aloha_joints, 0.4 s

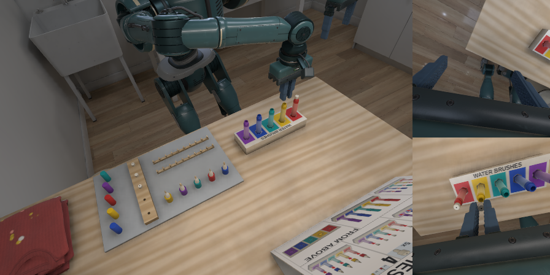R joints 104 8 -106 75 -73 80 -103, 498 3 151, -1 0 -100, -23 -97 0, 10. L joints 104 54 -88 98 -80 102 -135, 463 278 244, 0 0 -100, 0 -100 0, 110. Torso joints 364. Base. Camera 829 -492 640, -57 32 -75, 62 77 -14
[1.809, 0.951, -1.532, 1.710, -1.399, 1.781, -2.362, 1.00, 1.807, 0.143, -1.857, 1.318, -1.269, 1.397, -1.796, 0.09, 0.364, 0.000, 0.000, 0.000]

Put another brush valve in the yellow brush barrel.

[1.808, 0.951, -1.532, 1.709, -1.399, 1.781, -2.363, 1.00, 1.795, 0.146, -1.863, 1.324, -1.281, 1.381, -1.792, 0.00, 0.364, 0.000, 0.000, 0.000]
